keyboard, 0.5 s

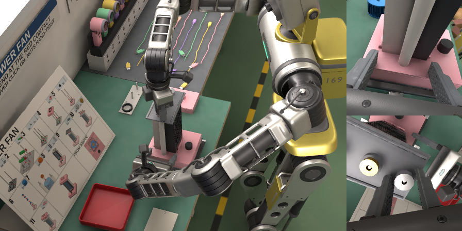R -83 1215 1109, 0 100 0, 35 0 -94, 32. L -89 1399 1094, 29 41 86, 95 0 -32, 73. Base. Camera 1459, -3 74 67, 100 4 0

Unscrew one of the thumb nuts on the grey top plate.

R> e60
